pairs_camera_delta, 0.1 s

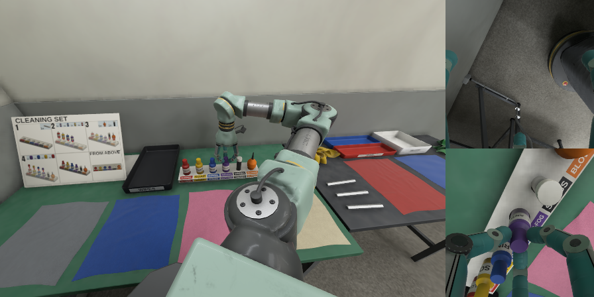R 14 44 658, 0 81 58, 9 58 -81, 20, tips 0 -19 146, 15 9 146, -15 9 146. L -587 353 -14, 0 81 58, 36 -54 76, 142, tips 0 82 147, 71 -41 147, -71 -41 147. Base. Head -69 35. Camera 518, 0 -81 -58

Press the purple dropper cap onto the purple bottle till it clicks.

R: position x=+0 y=+0 z=+0 grip=+15 thumb thumb_x=+0 thumb_y=-6 thumb_z=+0 index index_x=+6 index_y=+4 index_z=+0 middle middle_x=-7 middle_y=+4 middle_z=+0 | L: position x=+0 y=+0 z=+0 rotation rx=+0.1 ry=+0.0 rz=+0.0 | base forward=+0 left=+0 turn_left=+0.0 | head pan=+0.1 tilt=+0.0
